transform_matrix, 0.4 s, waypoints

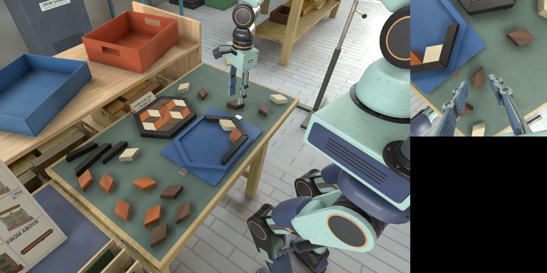R 454 18 771, 0 2 -100, 99 -15 0, 49. Base. Camera -96 584 1343, 56 -43 -71, -61 -79 0
matrix: 0.149 0.989 -0.002 0.454 0.989 -0.149 0.017 0.018 0.017 -0.005 -1.000 0.771; gripper: 0.049
base: 0.000 0.000 0.000

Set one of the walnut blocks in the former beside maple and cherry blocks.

matrix: 0.143 0.990 0.000 0.454 0.990 -0.143 0.017 0.018 0.016 -0.002 -1.000 0.748
